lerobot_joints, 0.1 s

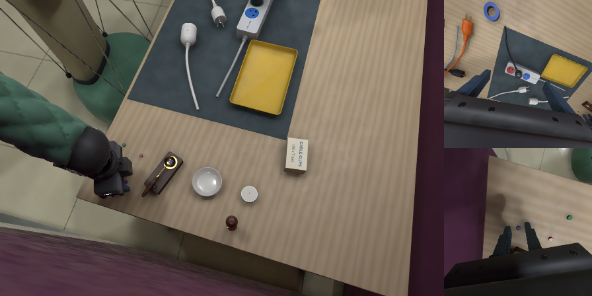R joints -19 132 -34 112 130 -31 153, 487 -728 14, 0 0 -100, -34 94 0, 28. L joints 94 14 -78 83 -88 103 -111, 813 -107 280, 0 0 -100, 0 -100 0, 110. Torso joints 576. Camera 774 -863 691, -9 36 -93, 98 18 -3
{"right_j1.pos": -19.4, "right_j2.pos": 131.8, "right_j3.pos": -34.5, "right_j4.pos": 112.1, "right_j5.pos": 129.6, "right_j6.pos": -30.7, "right_j7.pos": 152.8, "right_grip.pos": 25, "left_j1.pos": 94.2, "left_j2.pos": 13.9, "left_j3.pos": -78.0, "left_j4.pos": 82.7, "left_j5.pos": -87.7, "left_j6.pos": 103.3, "left_j7.pos": -110.6, "left_grip.pos": 100, "t1.pos": 576.2}

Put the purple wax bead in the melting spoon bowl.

{"right_j1.pos": -19.4, "right_j2.pos": 132.0, "right_j3.pos": -34.7, "right_j4.pos": 112.4, "right_j5.pos": 129.4, "right_j6.pos": -30.0, "right_j7.pos": 153.1, "right_grip.pos": 7, "left_j1.pos": 94.2, "left_j2.pos": 13.9, "left_j3.pos": -78.0, "left_j4.pos": 82.6, "left_j5.pos": -87.7, "left_j6.pos": 103.3, "left_j7.pos": -110.6, "left_grip.pos": 100, "t1.pos": 576.2}
